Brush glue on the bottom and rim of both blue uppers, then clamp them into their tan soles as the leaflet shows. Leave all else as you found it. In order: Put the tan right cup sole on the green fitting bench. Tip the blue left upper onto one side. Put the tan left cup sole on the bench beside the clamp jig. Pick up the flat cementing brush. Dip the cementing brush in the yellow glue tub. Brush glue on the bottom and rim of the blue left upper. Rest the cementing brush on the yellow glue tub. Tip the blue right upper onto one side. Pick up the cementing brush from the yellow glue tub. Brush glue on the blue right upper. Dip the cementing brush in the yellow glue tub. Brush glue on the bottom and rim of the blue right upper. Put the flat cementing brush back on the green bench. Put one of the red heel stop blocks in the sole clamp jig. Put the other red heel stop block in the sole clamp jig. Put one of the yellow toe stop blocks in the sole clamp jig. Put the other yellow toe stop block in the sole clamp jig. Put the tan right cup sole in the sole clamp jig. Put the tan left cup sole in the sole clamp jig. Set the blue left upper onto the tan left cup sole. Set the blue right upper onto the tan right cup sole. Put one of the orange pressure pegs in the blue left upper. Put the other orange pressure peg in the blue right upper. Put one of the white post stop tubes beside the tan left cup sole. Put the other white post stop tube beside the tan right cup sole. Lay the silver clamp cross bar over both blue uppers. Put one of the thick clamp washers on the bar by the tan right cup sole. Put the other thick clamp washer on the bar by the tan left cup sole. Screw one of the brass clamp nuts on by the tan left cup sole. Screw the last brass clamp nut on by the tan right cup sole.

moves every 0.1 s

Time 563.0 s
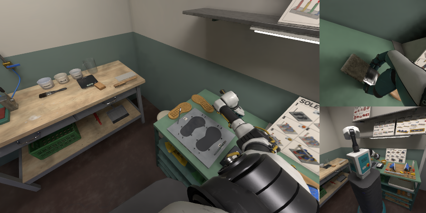C546 R623664383500600498599500511045t516515624i524576625m507575625r490543556l478542551e585603301 E470545

Rt501532491
R499500499
R499501499
R499502499
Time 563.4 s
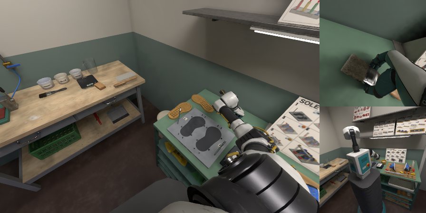C546 R623665383500600498599501511045t515516624i524576625m507576625r490543556l478542551e584603301 E470545

R499501499
R499502498
R499502498
R499498498
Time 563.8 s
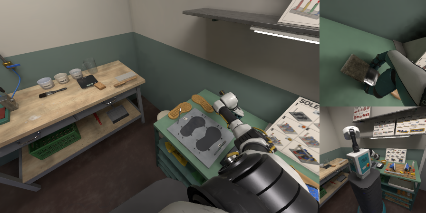C546 R623666384500600498599500512045t515516624i524575625m507575625r490543556l478542551e583604301 E470545

hold
hold
hold
hold
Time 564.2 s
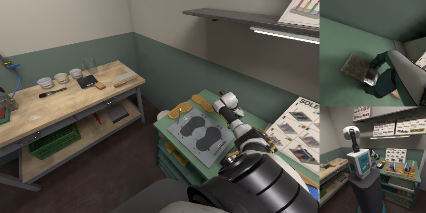C546 R623666383500600498599500511045t515516624i524575625m507575625r490543556l478542551e583604301 E470545

hold
Rt502530493i499486498m499485495
Rt501515498i500493499m499492498
R499497499t500499500i500501500m501500500
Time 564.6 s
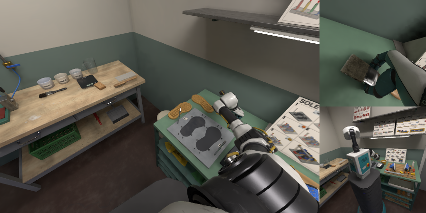C546 R623666383500600498599500511046t515515624i524575626m506576625r490543556l478542551e583604301 E470545

Rt500498500i500503500m500502500
Rt500496500i500504500m500504500
Rt500490500i500511500m500511500r500499502l500499502
Rm500511500r500499503l500499503
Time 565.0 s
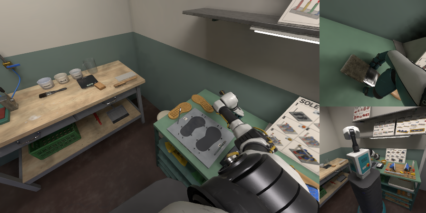C546 R623666383500600498599500511061t515507625i524584626m507584626r490542557l478541552e583604301 E470545

Rt500495500m500507500r500498507l501497504
Rt501500500r500500505l501499505
Rt500502500r500499503
Rr500500502l500500503
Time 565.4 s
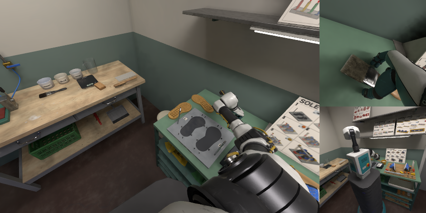C546 R623666383500600498599500511067t515506624i524588626m507588625r490541562l479539557e583604301 E470545

Rr500500502
R499497498r500500502l500500502
R499487499r500500502
R498473499
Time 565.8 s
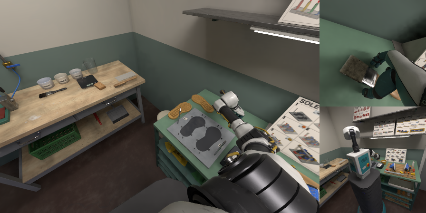C546 R623663383500600498599500511067t515506624i524588626m507588625r490541565l478539559e584603301 E470545

R488459503499496500500r500500502
R473452506497490500500
R460448509495485500500
R453448509495483500500
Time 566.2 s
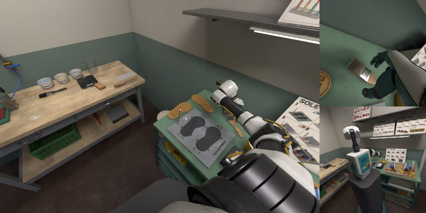C546 R612644386501600494596501526067t515506624i524588626m507588625r490541566l478539559e592594300 E470545

R451449509496482501500
R450449508497480501500
R451449506498479501500
R451449503499479502500
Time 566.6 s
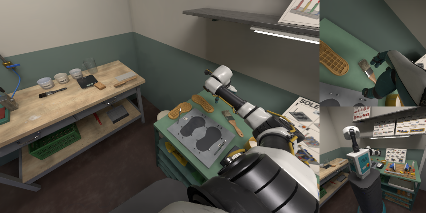C546 R592624389503600491585502552067t515506624i524588626m507588625r490541566l478539559e594588303 E470545

R451448502501479502500
R451448500502478502500
R451449498503477503500
R452449497504477503500
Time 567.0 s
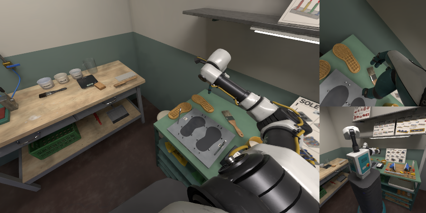C546 R572603389503600495565502576067t515506624i524588626m507588625r490541566l478539559e595581306 E470545

R459456497504480503500
R467465497504484503500
R479478498503490502500
hold
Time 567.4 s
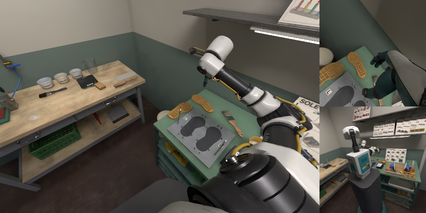C546 R561591388500600500548499587067t515506624i524588626m507588625r490541566l478539559e595578308 E470545

R497497500
hold
hold
hold
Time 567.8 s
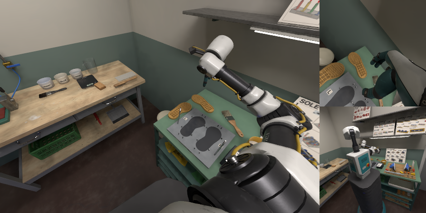C546 R561591388500600500548500587067t515506624i524588626m507588625r490541566l478539559e594577308 E470545

hold
B502502497
B506505490
B513510481
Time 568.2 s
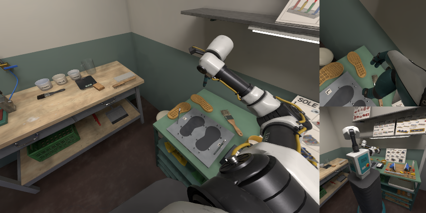C546 R561591388500600500549500587067t515506624i524588626m507588625r490541566l478539559e593577309 E470545

B519516471
B525522461
B532526453
B537529445
